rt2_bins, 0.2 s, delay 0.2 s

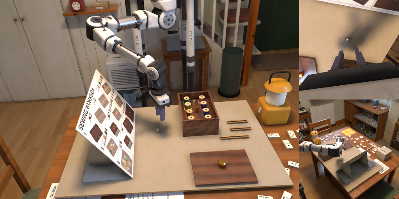R 658 -52 113, 0 0 -100, -93 -38 0, 34. Base. Camera 1531 -43 789, -83 -5 -56, 1 100 -9

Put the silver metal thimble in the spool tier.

0 129 126 122 128 128 128 176 128 128 128
